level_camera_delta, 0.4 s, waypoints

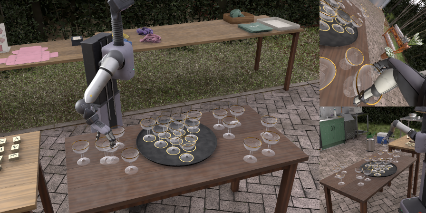R -278 854 1223, 0 100 -1, 91 0 -42, 81, tips 13 -13 102, 18 82 106, 3 81 106, -11 81 102. Base. Camera 1055, -1 48 88, 100 3 0

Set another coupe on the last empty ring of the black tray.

R561460531501494500486t497530504i499488502m501489500r501494501 B500500500
